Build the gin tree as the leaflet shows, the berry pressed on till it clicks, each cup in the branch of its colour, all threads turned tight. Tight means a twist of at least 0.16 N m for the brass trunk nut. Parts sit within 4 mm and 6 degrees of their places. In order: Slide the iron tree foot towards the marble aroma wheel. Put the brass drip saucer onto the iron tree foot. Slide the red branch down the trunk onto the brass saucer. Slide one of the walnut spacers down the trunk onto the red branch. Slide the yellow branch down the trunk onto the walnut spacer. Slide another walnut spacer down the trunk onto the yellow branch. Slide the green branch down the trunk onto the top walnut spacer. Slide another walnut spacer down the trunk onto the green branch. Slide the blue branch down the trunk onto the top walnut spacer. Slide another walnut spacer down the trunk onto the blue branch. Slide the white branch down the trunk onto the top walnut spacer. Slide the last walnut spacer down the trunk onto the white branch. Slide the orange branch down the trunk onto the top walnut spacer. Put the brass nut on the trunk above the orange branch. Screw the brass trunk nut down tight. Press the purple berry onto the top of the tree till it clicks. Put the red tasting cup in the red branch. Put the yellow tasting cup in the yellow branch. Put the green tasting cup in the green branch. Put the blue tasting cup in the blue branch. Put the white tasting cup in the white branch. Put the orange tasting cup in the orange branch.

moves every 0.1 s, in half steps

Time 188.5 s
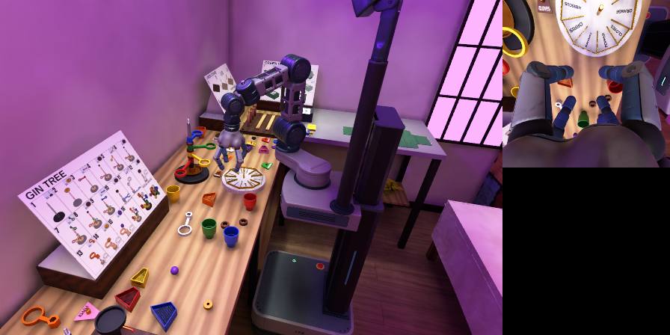C531 R487658517500600501555501416066t500458657i542500657m500543658r457500657e546563548

R530546391498496499500
R532548392
R534550393498496499500
R536550398498496499500
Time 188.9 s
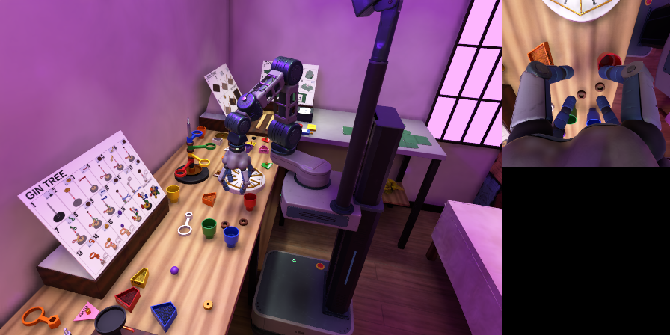C531 R494668494500600501557501418066t500458657i542500657m500543658r457500657e536564537

R537550405497496501500
R531542424497496501500
R524530447
R512518470498498499500e498514480
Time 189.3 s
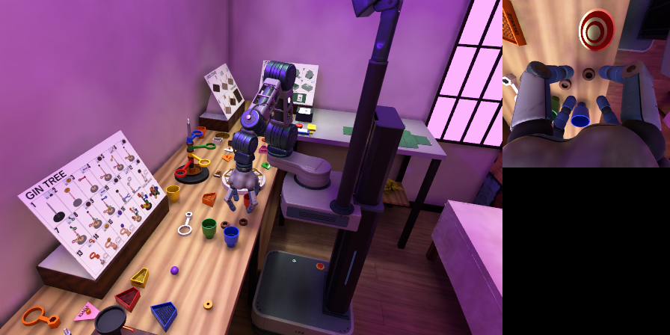C531 R501677478500600500559500419066t500458657i542500657m500543658r457500657e530565524

hold
R502500501
hold
hold
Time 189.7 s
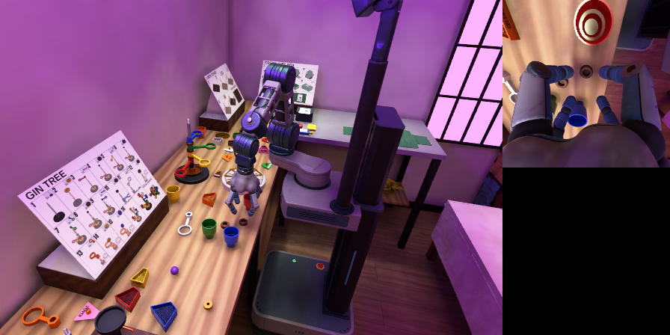C531 R501678476500600500559500419066t500458657i542500657m500543658r457500657e530567524

hold
hold
hold
R499500502
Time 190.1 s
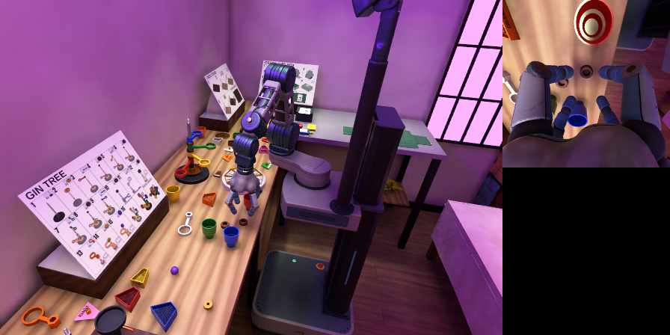C531 R501678476500600500559500419066t500458657i542500657m500543658r457500657e530567524

hold
hold
hold
R502512501t500505500i496500501m500494500r505500500
R502526501
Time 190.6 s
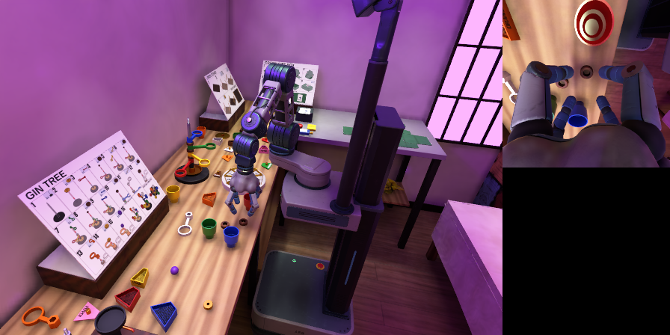C531 R501679476500600500559500419064t500458657i542500657m500542658r458500657e530567523

R500546500t500505500m500494500r505500500
R500558500t500504500i495500500m500496500r505500500
R499560502t500504499i494500498m500494498r505500499
R500552500t500511496i483500494m500483494r516500495
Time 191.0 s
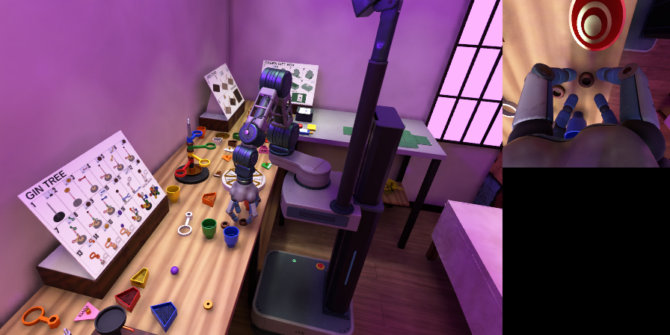C531 R501690477500600500559500419051t500465657i536500657m500535657r464500657e526570517

R500536500t500504499i494500498m500493498r506500498
R500520500t500507498i488500496m500489496r512500496
R500508500t500495503i507500503m500509503r493500503
Rt500495502
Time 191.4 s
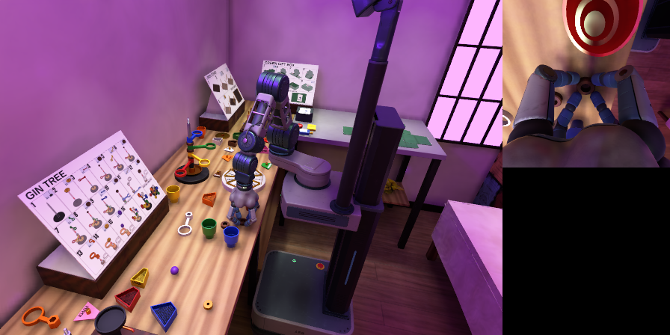C531 R501695476500600500559500419034t500471655i526500654m500525654r475500654e523572513

hold
hold
hold
Rt500512500i489500500m500489500r512500500
